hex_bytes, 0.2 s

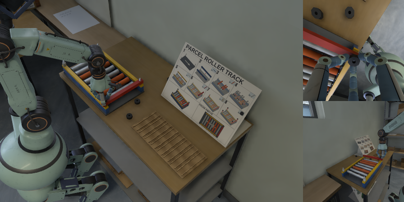R -221 1009 910, 1 100 0, -78 1 -62, 24, tips 0 -20 145, 19 11 146, -16 9 145. Base. Camera 1108, 0 75 66, 100 0 0

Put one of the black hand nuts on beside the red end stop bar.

80780380181F7E52E6C828007CE8018328207F87D2822802800800800
